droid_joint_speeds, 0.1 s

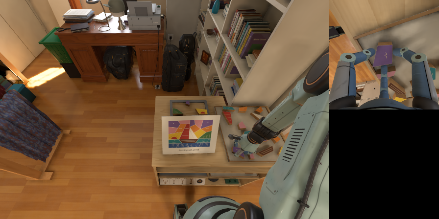R joints 32 45 122 16 10 1, 328 -213 34, 0 1 -100, 66 -75 -1, 48, tips 0 -32 147, 27 16 146, -28 16 146. Torso joints 314. Base. Camera 43 209 798, 60 -1 -80, -1 -100 0

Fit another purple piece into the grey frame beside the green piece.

[0.00, 0.01, 0.00, 0.01, 0.00, -0.01, 0.70, 0.000, 0.050, 0.000, -0.036, -0.019, 0.008, 0.043, -0.021, -0.001, 0.000, 0.000, 0.000, 0.00]
